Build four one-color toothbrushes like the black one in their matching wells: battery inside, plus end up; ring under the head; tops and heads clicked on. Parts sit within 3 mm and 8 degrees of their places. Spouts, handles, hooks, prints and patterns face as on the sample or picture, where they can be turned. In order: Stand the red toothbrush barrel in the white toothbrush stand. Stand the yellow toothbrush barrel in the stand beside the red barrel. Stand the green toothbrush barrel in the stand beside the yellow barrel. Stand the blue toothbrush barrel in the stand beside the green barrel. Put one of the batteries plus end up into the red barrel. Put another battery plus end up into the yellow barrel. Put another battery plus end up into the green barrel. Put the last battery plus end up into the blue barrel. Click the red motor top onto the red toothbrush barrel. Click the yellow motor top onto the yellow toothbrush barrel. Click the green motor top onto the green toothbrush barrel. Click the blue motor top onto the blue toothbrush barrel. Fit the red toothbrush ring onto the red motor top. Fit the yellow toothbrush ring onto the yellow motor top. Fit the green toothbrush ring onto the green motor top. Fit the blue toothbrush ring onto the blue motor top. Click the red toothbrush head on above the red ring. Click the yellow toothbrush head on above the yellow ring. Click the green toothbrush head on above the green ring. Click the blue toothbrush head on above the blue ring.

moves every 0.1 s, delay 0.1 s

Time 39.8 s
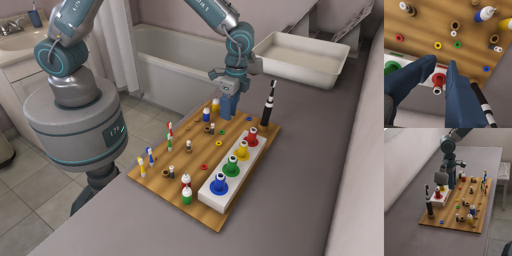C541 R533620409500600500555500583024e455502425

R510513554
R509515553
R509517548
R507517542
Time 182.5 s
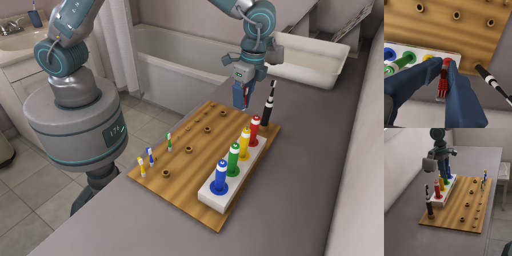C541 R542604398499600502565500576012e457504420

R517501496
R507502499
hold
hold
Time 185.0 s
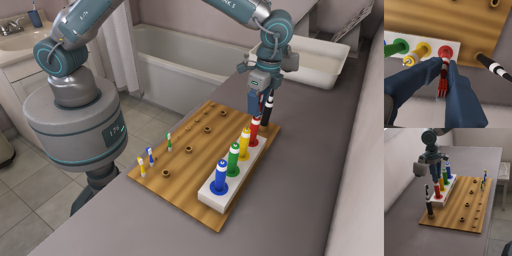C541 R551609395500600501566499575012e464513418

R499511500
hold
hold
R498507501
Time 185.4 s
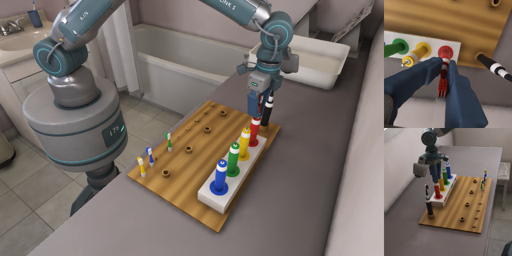C541 R551610395500600501566499575012e465513418

R498503501501500500511
R498501501
R498500501
R498497501500500500500
hold
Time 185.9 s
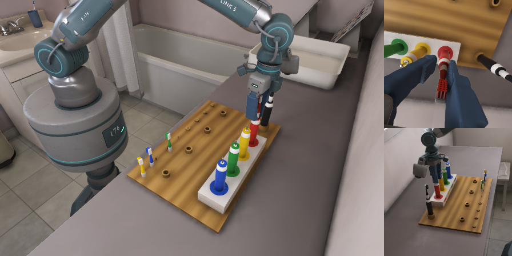C541 R551611395499600502567499575023e465513418

hold
hold
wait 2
R500497501
R501495502
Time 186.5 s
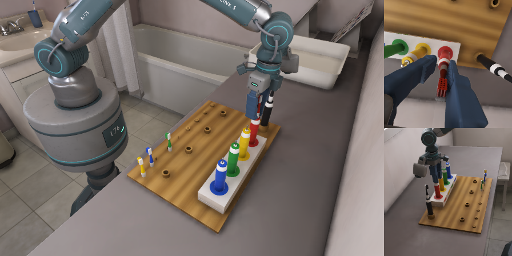C541 R551610395499600502567499575023e464513418

R501491502
R500485501
R499472500
R498461500
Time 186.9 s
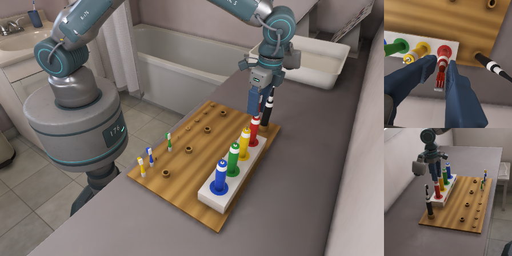C541 R552606396500600502567499575023e464512418

R495452499500501500500
R490453498500502500500
R474469492500504500500
R458489486500506500500
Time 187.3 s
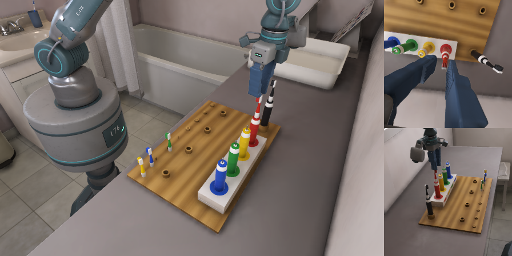C541 R549588395500600501568499573023e459507419

R449504482500507500500
R448511482500507500500
R449516483500507500500
R450517483499507501503
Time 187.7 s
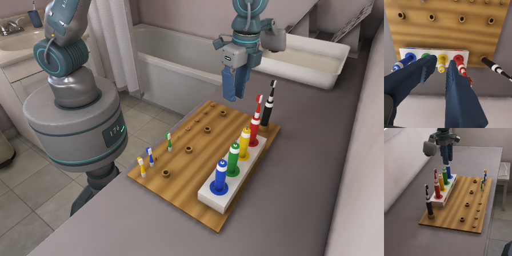C541 R529591388501600502575499567023e446496418

R451517483499507501500
R452518484499507501500
R452520484500507500500
R452520484500507500500
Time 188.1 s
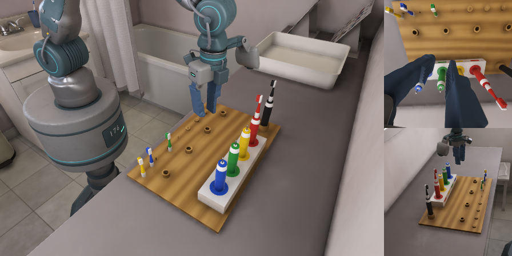C541 R510599381500600501581499559026e435490417

R452521484499507500500
R453522485499507501500
R453523485499507501500
R453523484500507501500
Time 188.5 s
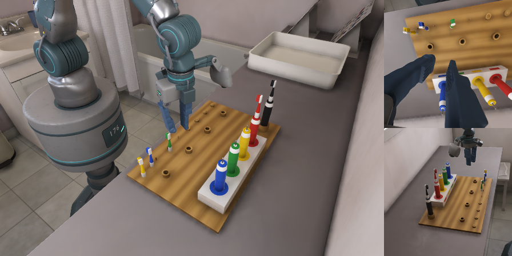C541 R491608374501600501586499550026e426486415

R453524485500507500500
R455525485499507500500
R459525487499506501500
R465523489499506501500
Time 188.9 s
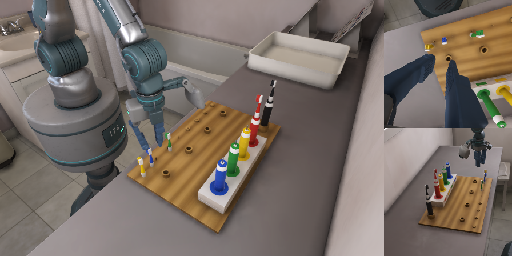C541 R472618368501600500591499542026e421485411

R476519493499504501500
R486513497499503500500
R495506500
hold
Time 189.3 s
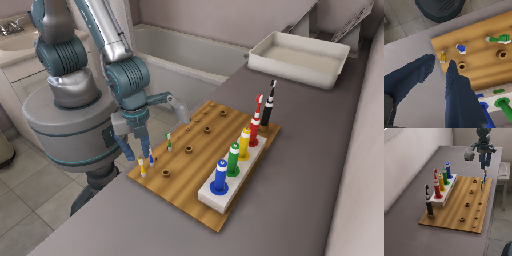C541 R464626365501600500593499536026e421487406

hold
hold
R499499501
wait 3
R499511502
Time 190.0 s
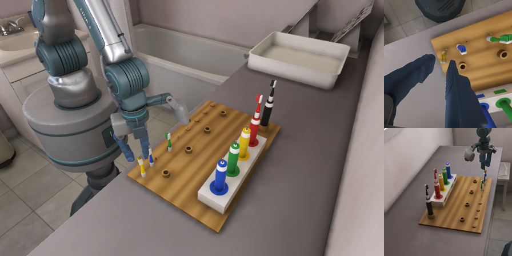C541 R463626365501600500593499536026e421487406

R499523502
R499531502
R500530501
R499527502
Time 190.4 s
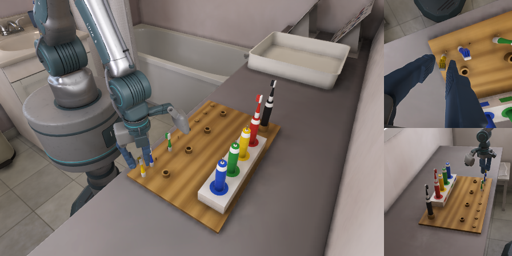C541 R463636365500600500593500536026e426490402

R499523501
R499518501
R499514501
R498509501
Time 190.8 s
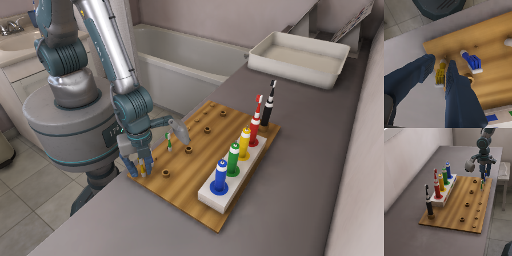C541 R463645365501600500593500536026e432496396

R497505500500500500474
R497502500
R499501500
R500500501
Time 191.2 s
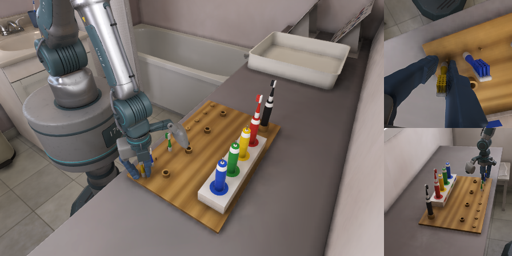C541 R463648365500600500593500536012e433498394

hold
hold
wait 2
R502494502500499500500
R506487502500498500500
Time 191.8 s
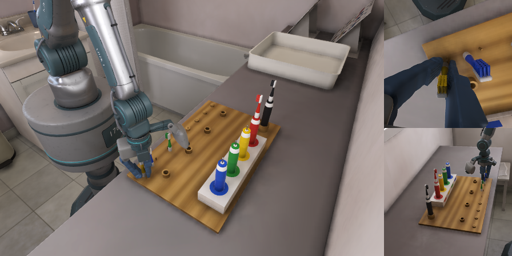C541 R463648365500600500593500536012e433498394

R516477504500497500500
R527470506500496500500
R537466508500495500500
R542465508500494500500
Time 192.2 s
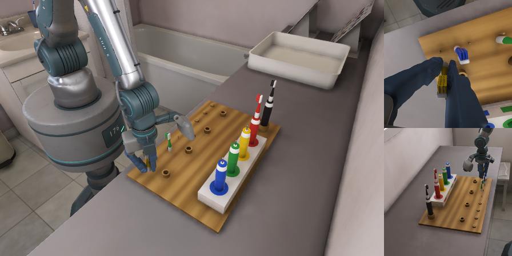C541 R469640366500600500592500540012e432494399

R545466508500494500500
R546467509501494500500
R546468509501495500500
R546469509500495499500
